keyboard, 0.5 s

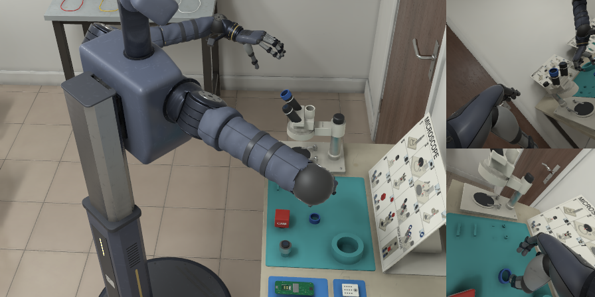R 250 1387 1329, 2 100 0, 70 -1 72, 47, tips 15 16 124, 24 78 126, 7 78 125, -10 40 66, -22 39 60. L 123 1224 1834, 57 76 -31, -63 65 42, 96, tips 15 12 123, 21 -106 124, 4 -106 125, -13 -107 122, -28 -104 102. Base. Camera 2255, -2 66 75, 100 3 0

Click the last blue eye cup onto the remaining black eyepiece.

R> a2 f20 s13
